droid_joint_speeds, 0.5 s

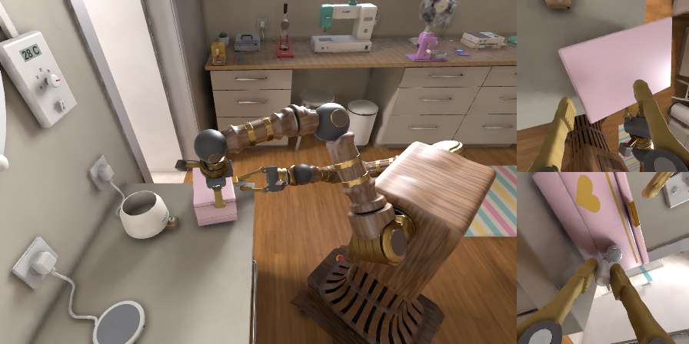R joints 57 -15 117 85 3 40 169, 478 306 34, 58 81 -4, 54 -35 77, 16. L joints 140 -12 -73 91 62 -91 -13, 436 434 126, 29 -17 -94, 79 -51 34, 83. Torso joints 92. Camera -42 717 654, 55 -51 -65, -69 -72 -2

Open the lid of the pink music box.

[0.00, -0.01, 0.00, -0.01, 0.00, 0.01, 0.00, 1.00, 0.35, 0.06, 0.41, 0.02, -0.38, 0.33, 0.24, 0.17, 0.000]
